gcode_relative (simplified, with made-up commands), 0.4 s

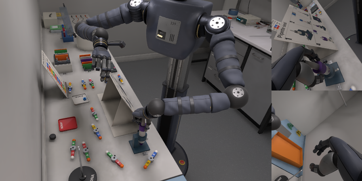R 537 -45 427, 49 30 -82, 46 70 54, 31, tips 15 23 124, 24 70 126, 6 70 125, -10 40 66, -21 39 59. L 407 88 148, 0 1 -100, 40 92 1, 39, tips 15 -20 124, 24 -73 125, 6 -74 125, -10 -40 66, -21 -39 60. Base. Camera 1081 496 902, -68 -47 -57, -60 80 6

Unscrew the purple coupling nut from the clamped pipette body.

T1 G91 G1 X0.0 Y0.0 Z0.0 A0.0 B0.0 C0.0 S31.5
T2 G91 G1 X-0.5 Y-0.3 Z0.4 A-0.2 B-0.2 C-47.5 S39.3
